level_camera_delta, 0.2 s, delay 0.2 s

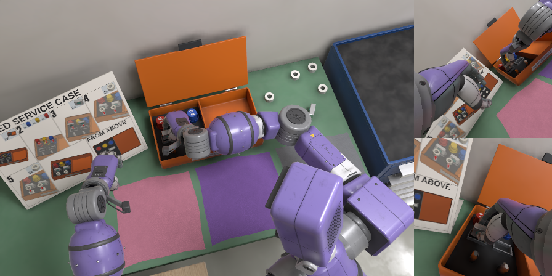R -152 1233 581, -30 95 8, -23 -15 96, 11, tips 14 33 124, 24 59 125, 7 59 125, -11 43 56. L -273 1097 391, 0 98 17, -1 17 -98, 37, tips 15 -20 124, 21 -73 126, 4 -73 125, -12 -73 121. Base. Camera 1300, -2 91 41, 100 3 0

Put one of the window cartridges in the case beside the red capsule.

R499507500500500500489t502514496i499493497m499494498r500500500 L500500500500500500499t500500500 B500500500
